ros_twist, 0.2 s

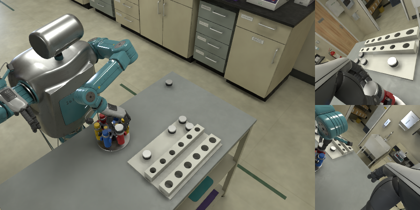R 299 -314 321, 0 0 -100, 100 -1 0, 96, tips 15 -12 123, 21 106 124, 4 106 125. L 478 -45 142, 0 1 -100, -66 -75 -1, 31, tips 16 -24 124, 21 -71 125, 4 -69 125. Base. Camera 1035 -568 1016, -40 59 -70, 83 56 1

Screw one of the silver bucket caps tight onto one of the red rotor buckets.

right_twist: {linear: {x: 0.000, y: 0.000, z: 0.000}, angular: {x: 0.00, y: 0.00, z: 0.00}}
right_gripper: {position: 0.096}
right_thumb: {thumb_x: 0.000, thumb_y: 0.000, thumb_z: 0.000}
right_index: {index_x: 0.000, index_y: 0.000, index_z: 0.000}
right_middle: {middle_x: 0.000, middle_y: 0.000, middle_z: 0.000}
left_twist: {linear: {x: 0.006, y: -0.001, z: 0.000}, angular: {x: 0.01, y: -0.03, z: -1.97}}
left_gripper: {position: 0.017}
left_thumb: {thumb_x: -0.004, thumb_y: 0.016, thumb_z: 0.004}
left_index: {index_x: 0.000, index_y: 0.000, index_z: 0.000}
left_middle: {middle_x: 0.000, middle_y: 0.000, middle_z: 0.000}
cmd_vel: {linear: {x: 0.000, y: 0.000}, angular: {z: 0.00}}
